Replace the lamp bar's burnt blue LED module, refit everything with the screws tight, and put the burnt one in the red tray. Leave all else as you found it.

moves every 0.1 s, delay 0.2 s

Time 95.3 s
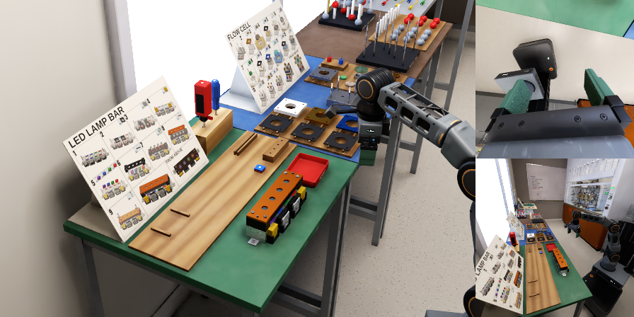C534 R581713568500600500513500599094e633684504

hold
R500499500
R500496500e500496500
R500491500e500491500
R500487500e500486500
R500484500e500482500
R500480500e500479500
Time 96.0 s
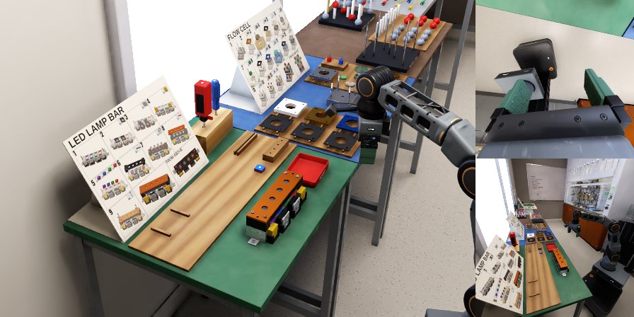C534 R581711569500600500513500599094e633682504

R500476500e500478500
R500472500e499479501
R500474500e499479501
R500478500e500479500
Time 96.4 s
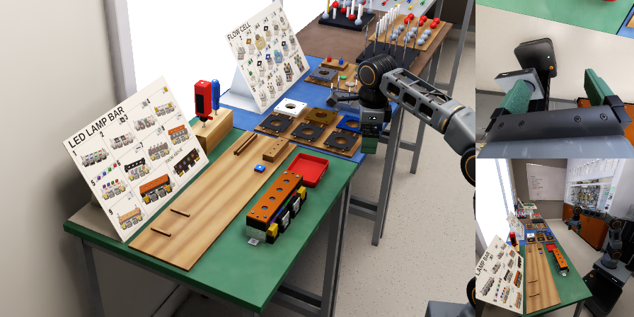C534 R581703569500600500513500599094e633674504

R500480500e500479500
R500479500e500479500
R500478500e500479500
R500479500e500479500
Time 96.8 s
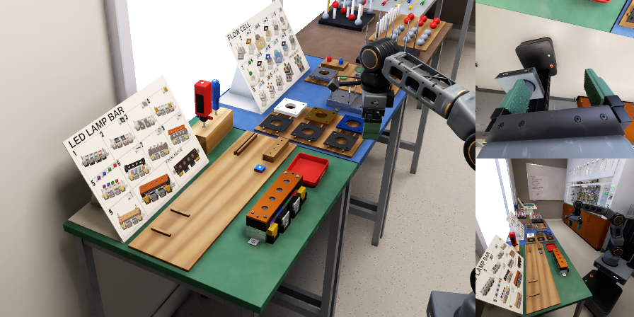C534 R581692568500600500513500599094e633665505

R500480500e500479500
R500479500e500479500
R500479500e500479500
R500480500e500479500
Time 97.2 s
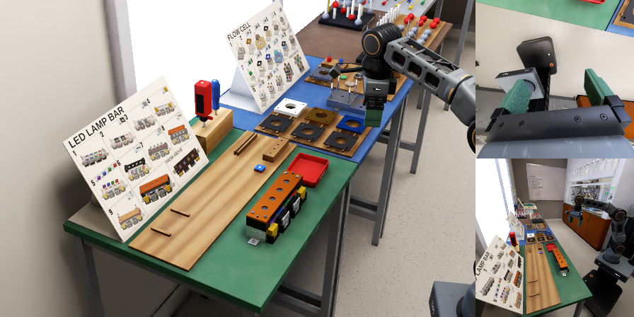C534 R581683568500600500513500599094e633656505

R500479500e500479500
R500479500e500479500
R500480500e500479500
R499479500e500479500
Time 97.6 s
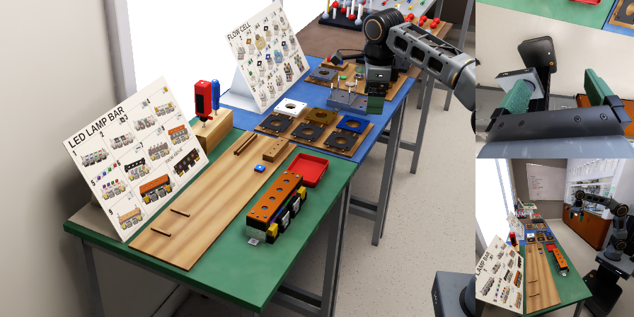C534 R581674568500600500513500599094e633647505

R500478500e500479500
R500479500e500479500
R500480500e500479500
R500479500e500479500
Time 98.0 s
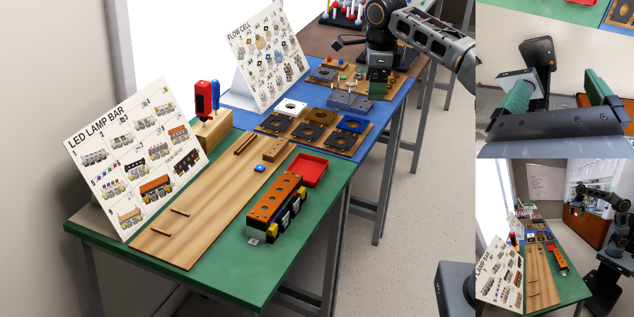C534 R581665568500600500513500599094e633638505

R500479500e500479500
R500480500e500479500
R500480500e500479500
R500480500e500479500
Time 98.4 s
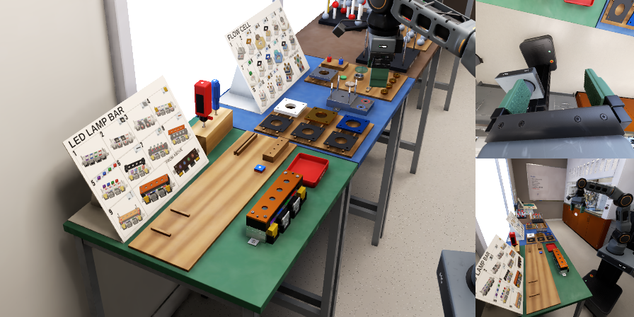C534 R581657568500600500513500599094e633630505

R500479500e500479500
R500478500e500479500
R500479500e500479500
R500482500e501478499
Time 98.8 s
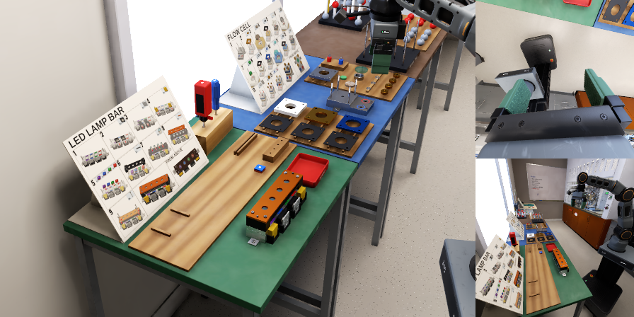C534 R581648568500600500513500599094e633621505

R500487500e501480498
R500491500e501486499
R500495500
hold
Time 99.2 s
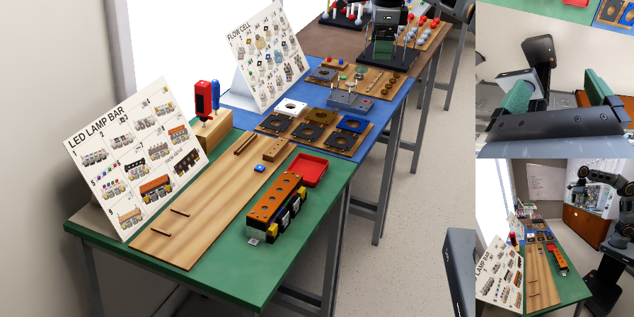C534 R581640569500600500513500599094e633612504

hold
hold
R499499498
R494499492
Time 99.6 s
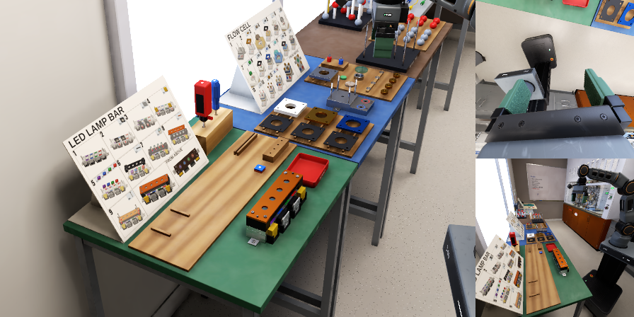C534 R581639569500600500513500599094e633610504

R487499483
R480499472
R475499463
R474499456
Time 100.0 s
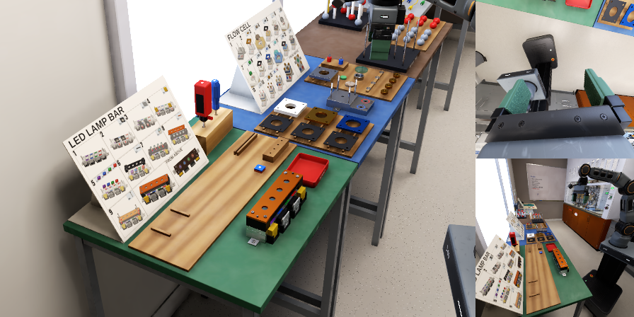C534 R578639564500600500513500599094e633610503

R475499452
R477499450
R479499448
R483499448
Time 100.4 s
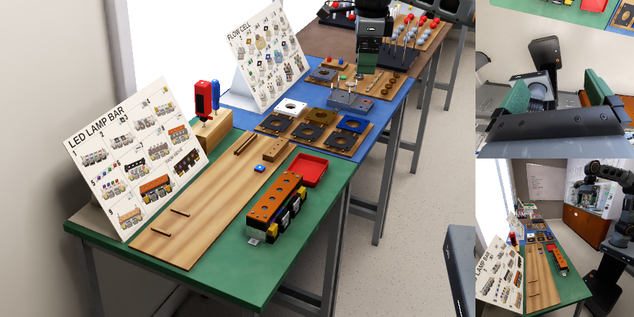C534 R567639544500600500513500599094e634608496

R487500447
R491501445
R494501446
R497501449
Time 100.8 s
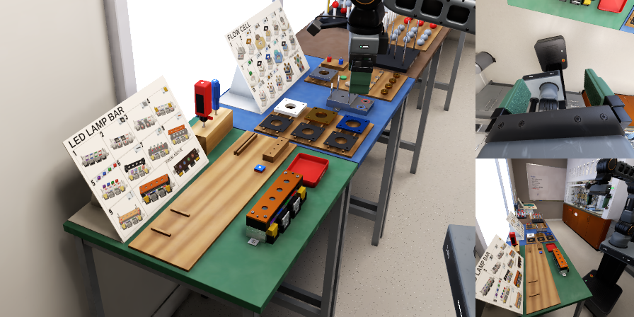C534 R561639522500600500513500599094e637607490

R499500454
R501500465500501500500
R502501476
R501501488
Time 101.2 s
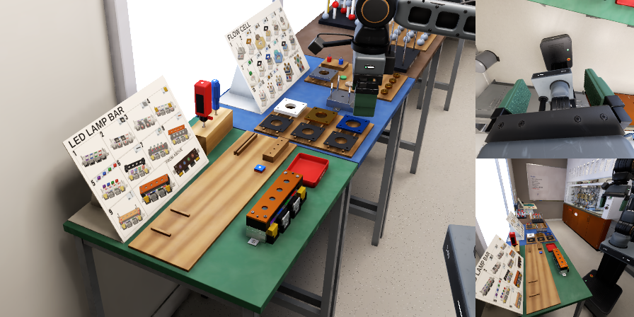C534 R560639500500600500513500599094e642606486

hold
hold
hold
B500500498
B500500491
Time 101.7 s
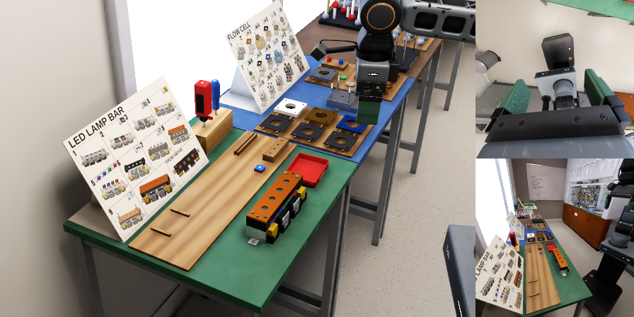C534 R560639496500600500514500599094e644606485

B500500480
R500500501 B500500468
B500500458
B500500449
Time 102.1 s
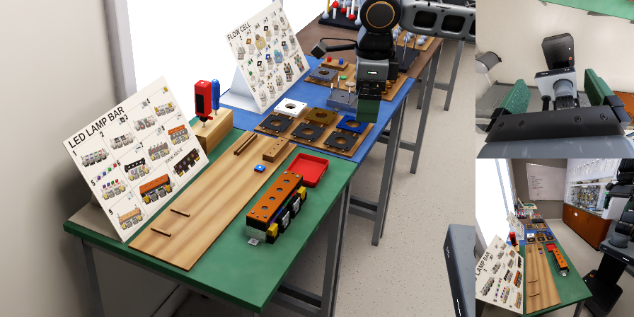C534 R561639498500600500516500599094e644606485

R500499501 B500500441
B500500434
B500500429
B500500424
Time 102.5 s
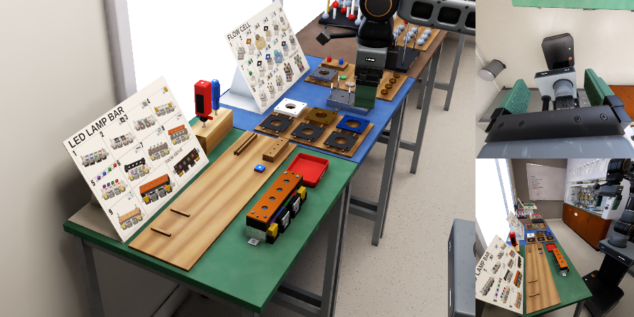C534 R564639513500600500530500595094e644606488

B500500419
B500500417
B500500417
R501500500 B500500419
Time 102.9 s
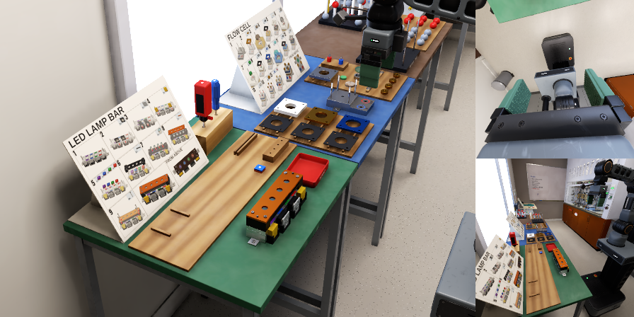C534 R574639535500600500550500587094e646606493

B500500421
B500500424
B500500429
B500500436
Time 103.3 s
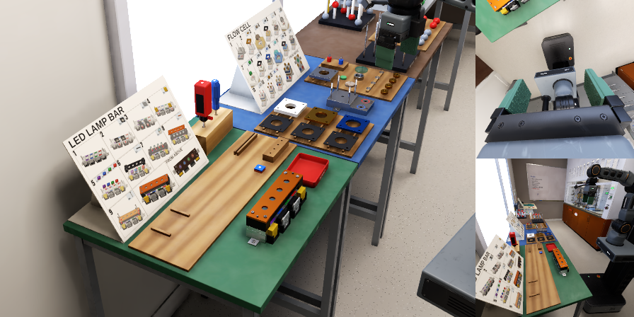C534 R589639555500600500569500572094e649606497

B500500444
R499500500 B500500453
B500500463
B500500473
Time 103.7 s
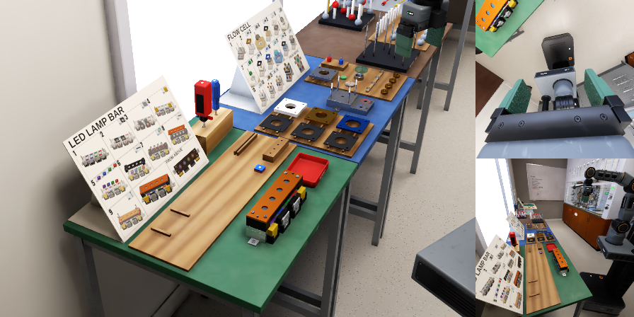C534 R604639568500600500582500558094e652606499

B500500483
R499500499 B501500493
B509500500
B522500501
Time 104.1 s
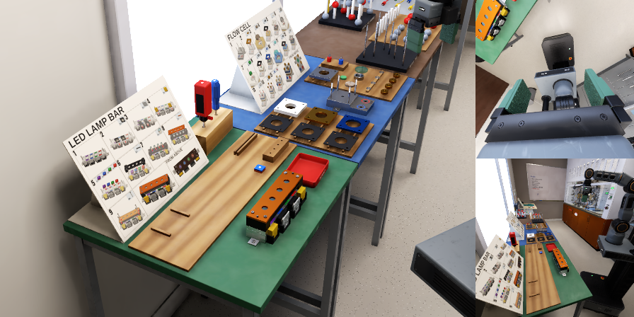C534 R612639573500600500586500550094e654606500

B536500501
B548500500
B556500500
B561500500
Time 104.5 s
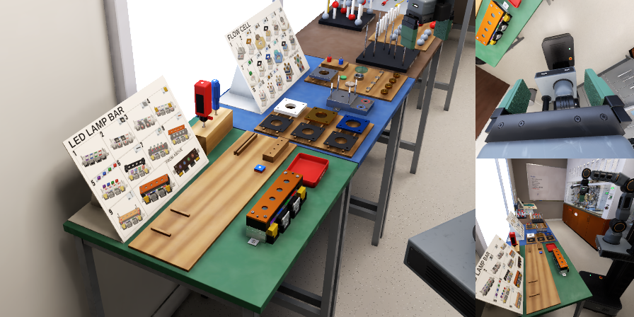C534 R607639580500600500586500550094e650606507

B561500500
B557500500
B550500500
B540500500
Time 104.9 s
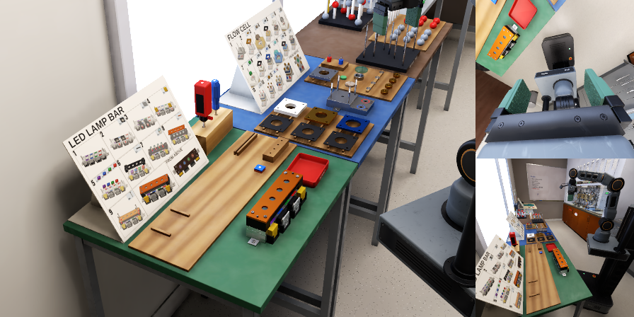C534 R594639602500600500586500550094e637606529

B528500500
B513500500
hold
hold
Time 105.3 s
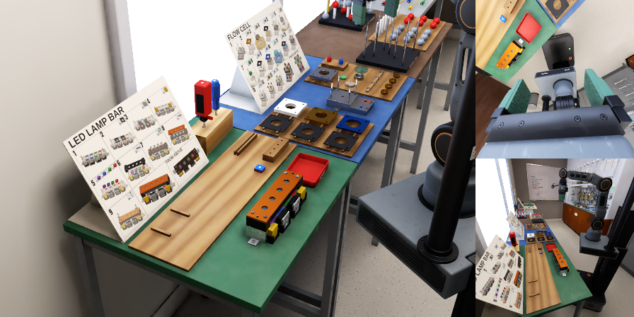C534 R585639617500600500586500550094e628606544

hold
hold
B501500503
B504500512
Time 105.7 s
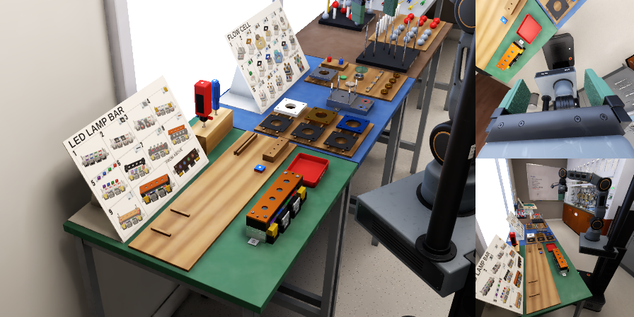C534 R585639617500600500586500550094e628606545

B509500526
B514501541
R499500500 B519501554
B522501564
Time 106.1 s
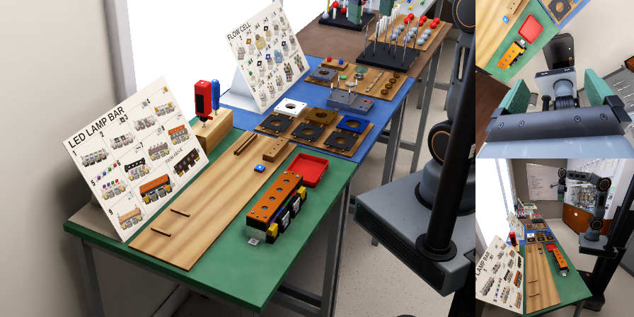C534 R582639617500600500585500553094e626606546

R499500500 B525502570
B526502575
B527502575
B526502572
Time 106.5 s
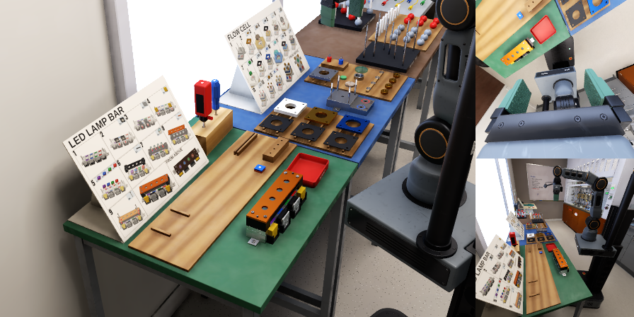C534 R561639612500600500574500567094e618606551

B525502569
B521501560
B518501549
B513501537
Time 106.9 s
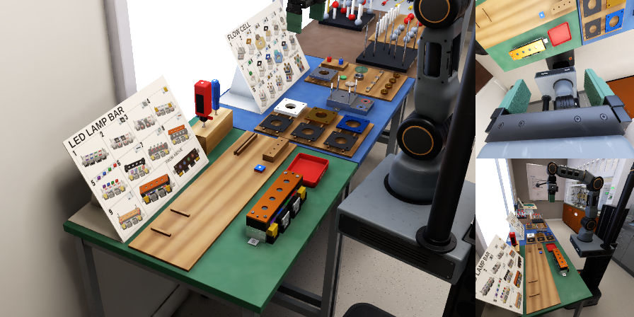C534 R538639603500600500558500582094e607606555

B508500523
B503500509
hold
R501500501
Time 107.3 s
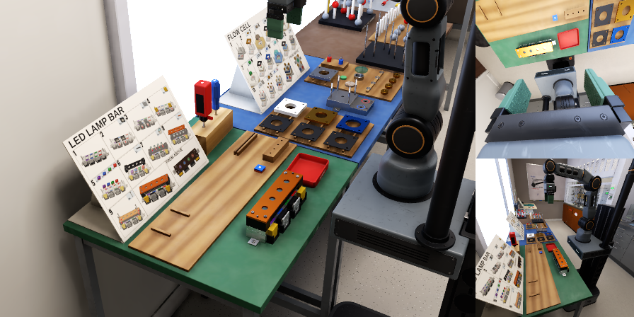C534 R526639595500600500548500588094e600606556

hold
hold
R499502502500500500470
R495510509
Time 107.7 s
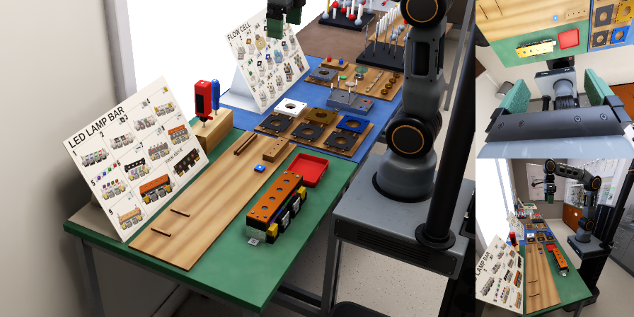C534 R526639595500600500548500588094e600606556

R489520518499501500500
R482530526499502501500
R478536531500502502500
R477539532
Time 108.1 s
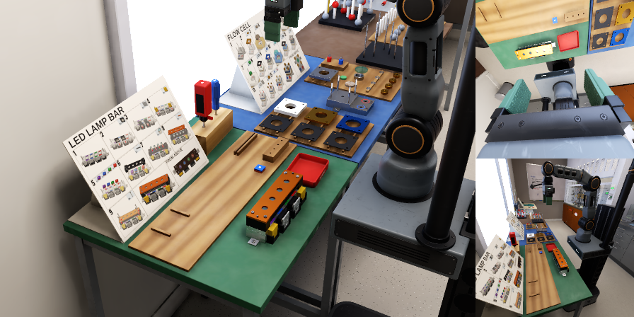C534 R524643599500600500548500588090e598607557

R476540532501500503500
R474540531501499504500
R473540530501499504500
R471540530502499504500
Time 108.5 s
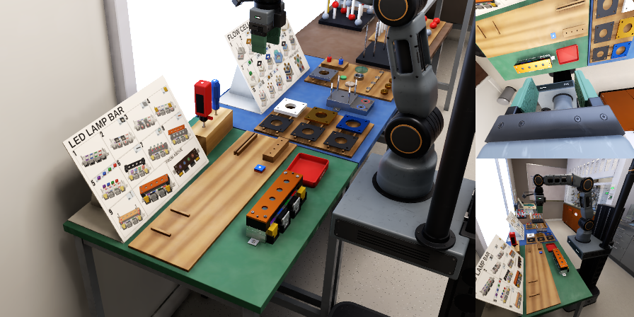C534 R514660612498600499549502587064e587609565

R470541529503498505500
R470540527503498506500
R469540526504498506500
R468540525504497506500
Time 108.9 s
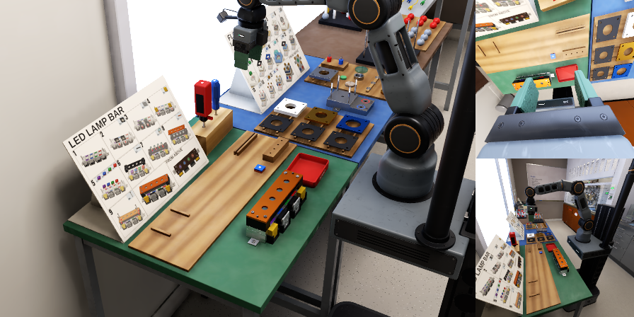C534 R502677624492600501548503588064e575615574

R466540524505497506500
R465540523505497507500
R466538521506496508500
R471532517505497507500
